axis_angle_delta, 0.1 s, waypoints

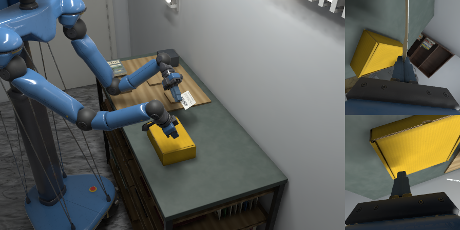R 711 10 136, 20 46 -87, -69 70 20, 0. L 633 228 174, 62 -56 -56, 63 -6 77, 4. Base. Camera 1209 -1178 1189, -32 74 -59, 92 40 1

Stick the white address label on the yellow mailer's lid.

right position: 0.0 0.0 0.1; rotation: -0.70 0.05 0.71 0.4; gripper: 0.0
left position: -1.1 -3.5 -0.4; rotation: -0.22 -0.62 -0.75 10.0; gripper: 0.0
base: 0.0 0.0 0.0
